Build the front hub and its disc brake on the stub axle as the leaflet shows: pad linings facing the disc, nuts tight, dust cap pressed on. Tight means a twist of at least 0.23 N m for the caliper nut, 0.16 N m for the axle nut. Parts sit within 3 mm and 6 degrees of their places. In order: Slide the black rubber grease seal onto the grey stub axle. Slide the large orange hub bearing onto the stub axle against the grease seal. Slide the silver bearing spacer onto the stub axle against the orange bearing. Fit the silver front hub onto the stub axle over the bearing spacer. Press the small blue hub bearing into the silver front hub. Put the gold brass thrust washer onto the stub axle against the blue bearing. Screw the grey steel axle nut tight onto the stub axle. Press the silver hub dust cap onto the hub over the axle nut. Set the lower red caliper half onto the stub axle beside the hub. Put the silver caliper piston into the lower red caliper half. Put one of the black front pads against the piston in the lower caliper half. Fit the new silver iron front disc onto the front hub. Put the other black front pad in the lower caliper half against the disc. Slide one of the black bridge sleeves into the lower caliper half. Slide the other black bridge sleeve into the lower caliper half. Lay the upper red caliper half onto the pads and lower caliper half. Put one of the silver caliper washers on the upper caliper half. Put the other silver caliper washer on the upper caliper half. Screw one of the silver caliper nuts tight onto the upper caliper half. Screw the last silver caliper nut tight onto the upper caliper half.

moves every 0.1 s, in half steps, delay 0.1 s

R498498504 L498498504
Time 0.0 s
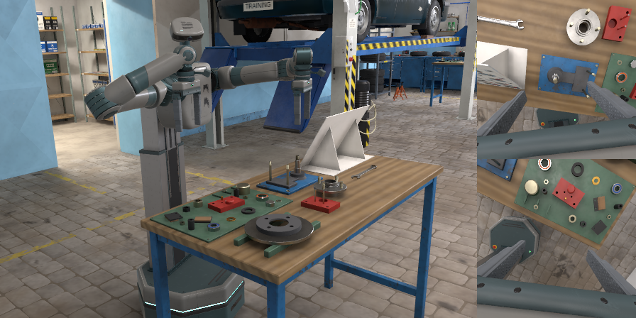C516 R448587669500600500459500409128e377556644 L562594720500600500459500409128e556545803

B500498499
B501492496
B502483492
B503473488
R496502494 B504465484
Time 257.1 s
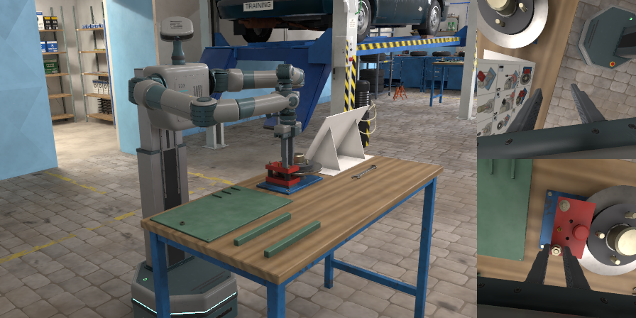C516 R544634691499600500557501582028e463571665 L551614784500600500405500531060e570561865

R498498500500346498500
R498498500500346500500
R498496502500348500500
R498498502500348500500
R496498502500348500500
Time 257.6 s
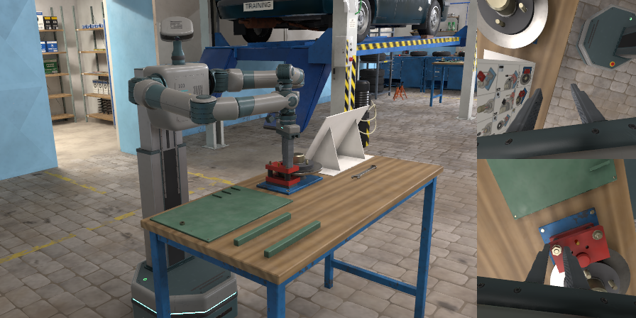C516 R544634691500600500457500590028e463568665 L551614784500600500405500531060e570561865

R496498500500348500500
R496498500500348500500
R496498500500348500500
R496498500500348500500
R498498500500346500500
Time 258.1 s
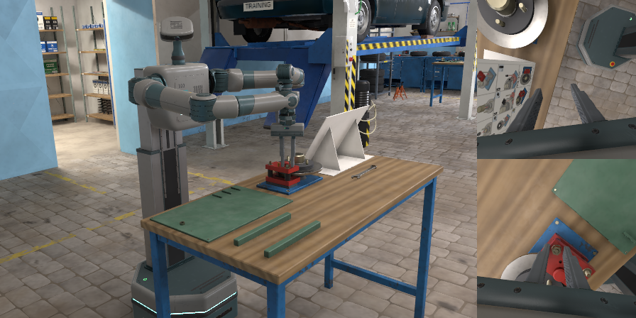C516 R544634692500600500400500509028e463567664 L551614784500600500405500531060e570561865

R498498500500346500500
R498498500500346500500
R496498500500352500500
R496498500500390500500
R496498500500436500500
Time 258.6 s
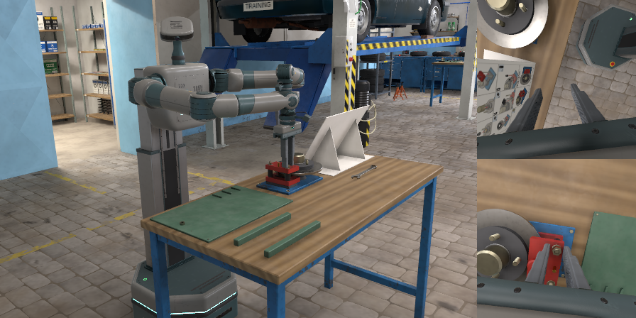C516 R544634692500600500442500419028e463565664 L551614784500600500405500531060e570561865

hold
R498498500500492500500
hold
hold
hold
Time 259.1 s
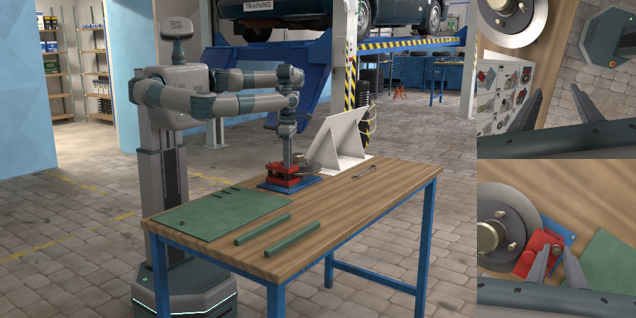C516 R544634691500600500467500406028e463565664 L551614784500600500405500531060e570561865

R496498500500502500481
R496498500500512500500
R496498502500550500500
R496498502500594500500
R496498502500628500500
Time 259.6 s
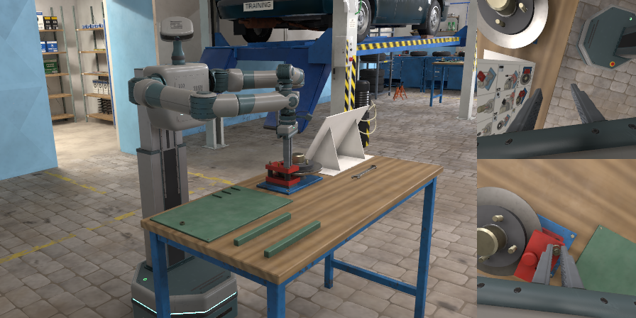C516 R544634691500600500448500414016e463565664 L551614784500600500405500531060e570561865

R496498502500644500500
R496498502500650500500
R496498502500652500500
R496498502500654500500
R498498502500652500500
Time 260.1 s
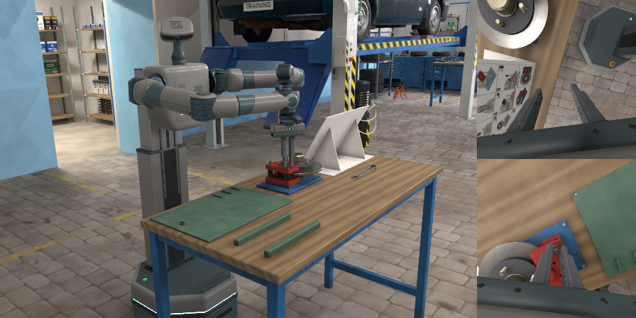C516 R544634691500600500401500488016e463566664 L551614784500600500405500531060e570561865

R498498502500652500500
R498498502500652500500
R498498502500654500500e504518506
R498498502500654500500
R498498502500652500500
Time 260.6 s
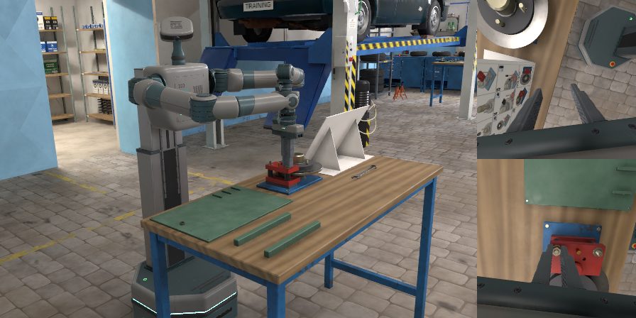C516 R544634691500600500439500579016e463567665 L551614784500600500405500531060e570561865

R498498502500652498500
R498498502500652498500
R498498502498654500500
R498498502500652500500
R498498502500652500500
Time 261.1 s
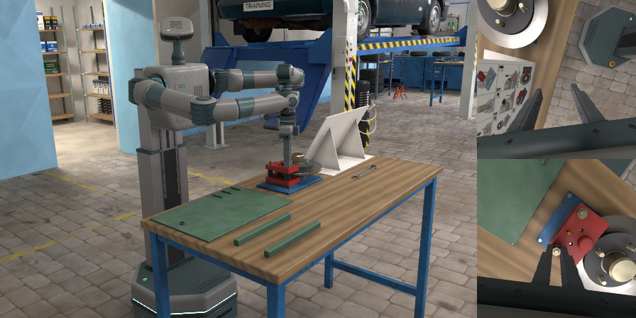C516 R544634691500600500538500593016e463570665 L551614784500600500405500531060e570562865

R498498502498652500500
R498498500498654500500
R498498500500654500500
R498498500500652500500
R498498500500652500500
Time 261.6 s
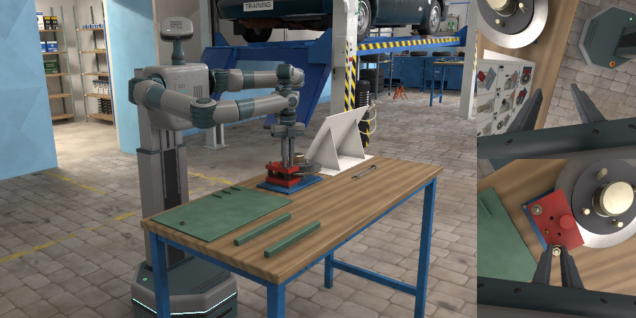C516 R544634691500600500600500504016e463573666 L551614784500600500405500531060e570562865

R498498500500652500500
R498498500500648500500
R496498500500612500500
R496498502500566500500
hold
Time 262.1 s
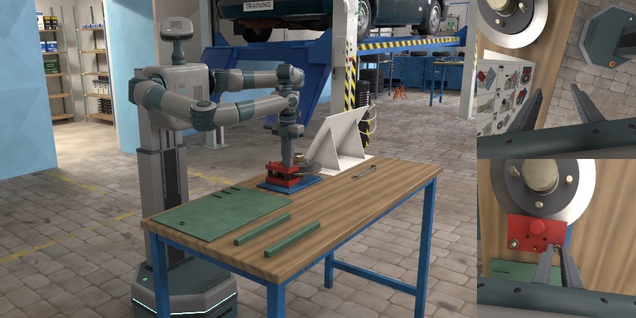C516 R544634691500600500570500429016e463575666 L551614784500600500405500531060e570562865

hold
hold
hold
R496498502500498500515
R496498502500488500512
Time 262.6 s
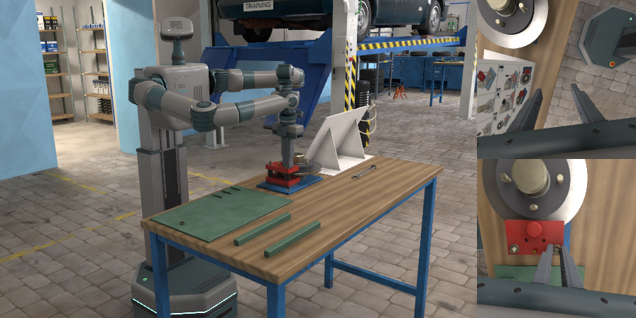C516 R544634692500600500565500424031e463575666 L551614784500600500405500531060e570562865

R496498500500450500500
R498498498500406500500
R498498498500372500500
R498496498500356500500
R496498500500350500500
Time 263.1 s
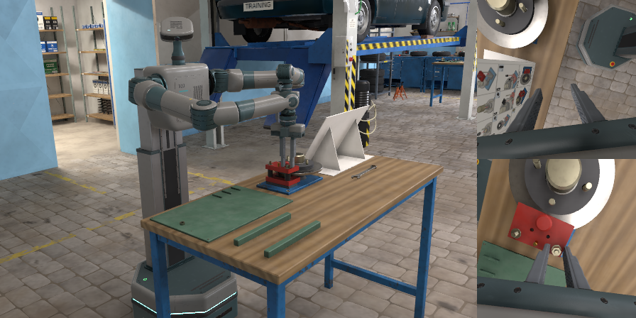C516 R544634692499600500593500463028e463574666 L551614784500600500405500531060e570562865

R496498500500348500500
R496498500500346498500
R498498500500348498500
R498496500502348500500
R498498502500348500500
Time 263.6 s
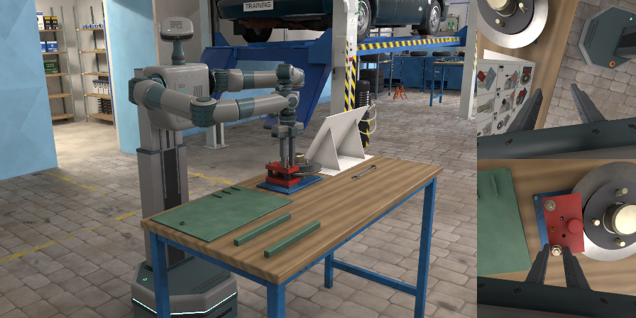C516 R544634691500600500579500561028e463571665 L551614784500600500405500531060e570562865

R496498500500346500500
R496498500500346500500
R496496500500348500500
R498498500502348500500
R498498502502348500500
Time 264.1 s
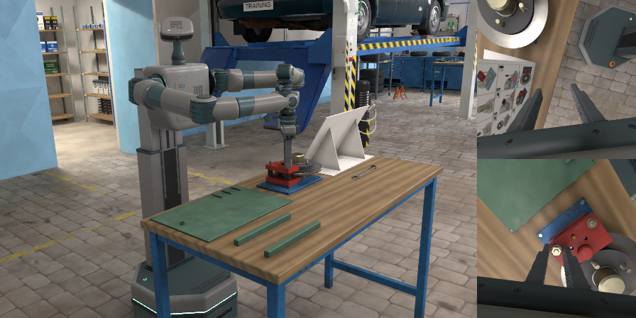C516 R544634691500600499487501599028e463569665 L551614784500600500405500531060e570562865

R498498500502348500500
R496498500500348500500
R496498500500348500500
R496498500500346500500
R498498500500346500500
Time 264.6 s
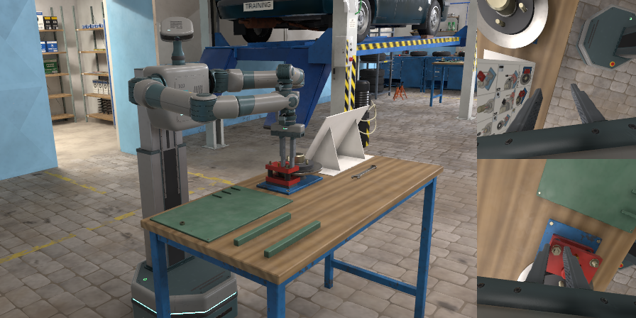C516 R544634691500600500408500540028e463567665 L551614784500600500405500531060e570562865

R498498500500346500500
R498498500500348500500
R496498500500348500500
R496498500500348500500
R496498500500352500500
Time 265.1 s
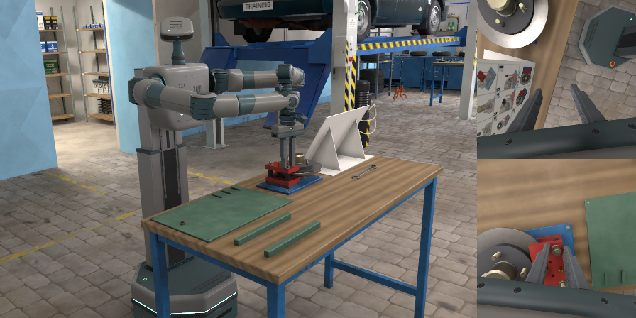C516 R544634691500600500419500441028e463565665 L551614784500600500405500531060e570562865

R496498502502390500500
R496498502500434500500
hold
R498498500
R498496500500498500500
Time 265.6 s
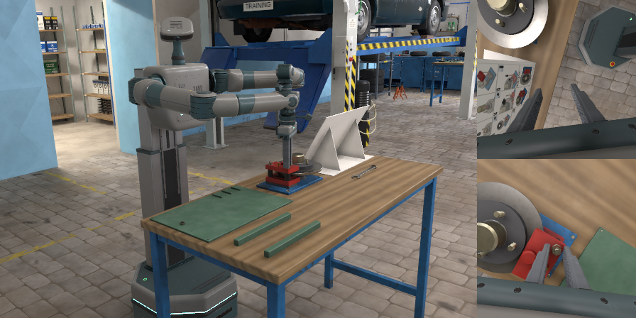C516 R544634692500600500467500406028e463565664 L551614784500600500405500531060e570562865

hold
hold
R496498500500504500481
R496498500500514500500
R496498500500552500500
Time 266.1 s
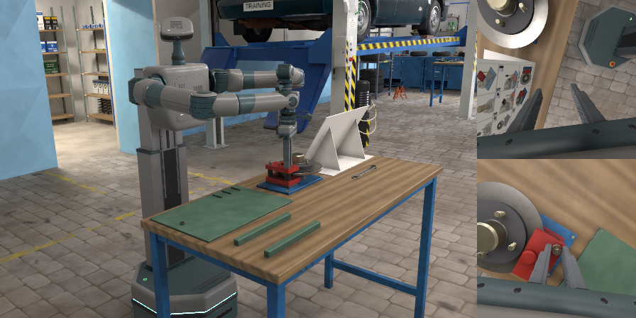C516 R544634691500600500466500406016e463565665 L551614784500600500405500531060e570562865

R498498502500594500500
R498498502500628500500
R498498502500644500500
R498498502500650498500
R498498502500652498500
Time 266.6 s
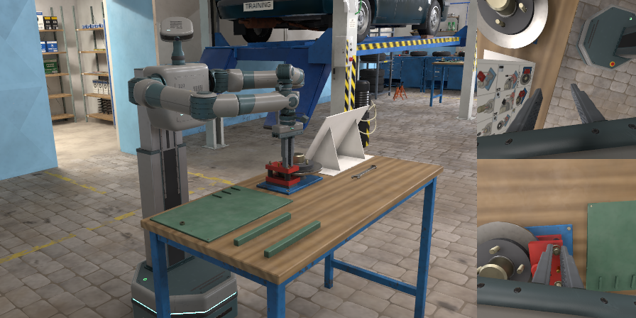C516 R544634691500600500409499458016e463565665 L551614784500600500405500531060e570562865

R498498502500652498500e500516502
R498498502500652498500
R498498502500652498500
R498498502500652498500
R498498502500652498500
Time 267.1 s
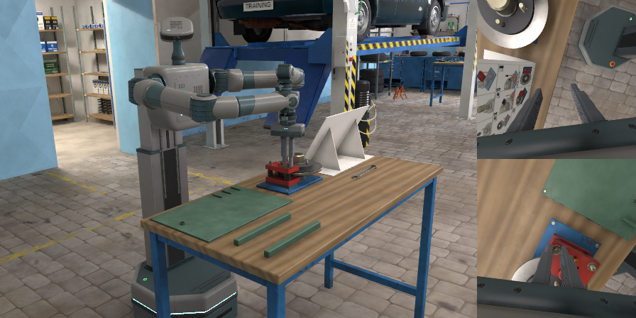C516 R544634691500600500412500548016e463567665 L551614784500600500405500531060e570562865

R498498502500652500500
R498498502500652500500
R498498502500652500500
R498498502500652500500
R498498502498652500500
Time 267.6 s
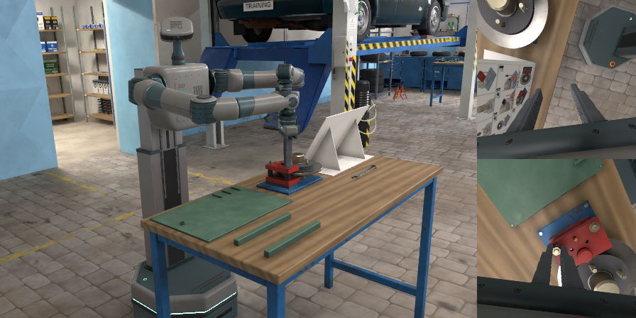C516 R544634691500600500497500600016e463569665 L551614784500600500405500531060e570562865

R496498502498652500500
R496498502498654500500
R496498502500654500500
R496498502500654500500
R498498502500652500500e504522508
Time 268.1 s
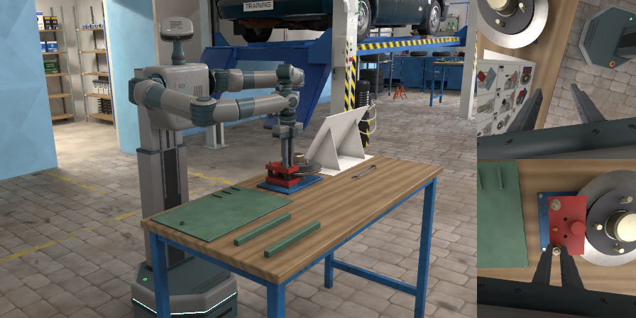C516 R544634691500600500585500553016e463571665 L551614784500600500405500531060e570562865

R498498502500652500500
R498498502500652500500
R498498502500652500500
R498498502500648500500
R498498502500610500500
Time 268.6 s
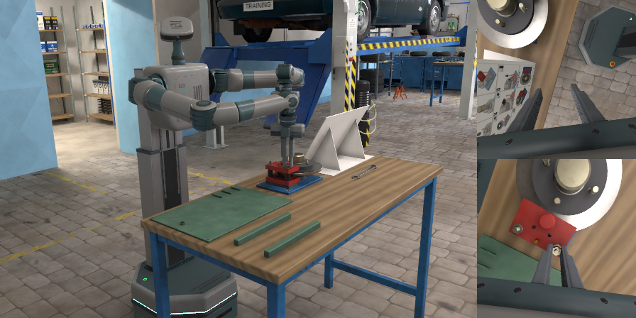C516 R544635691500600500589500454016e463574666 L551614784500600500405500531060e570561865

R498498502500566500500
hold
hold
hold
hold
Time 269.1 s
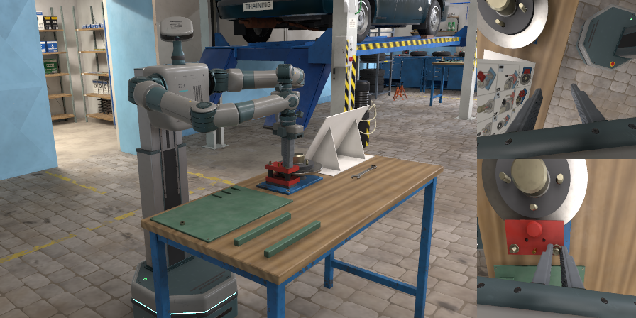C516 R544635691500600500565500424016e463576666 L551614784500600500405500531060e570561865

R498498502500496500515
R498498502500486500512
R498498502500448500500
R496498498500406500500
R496498498500372498500
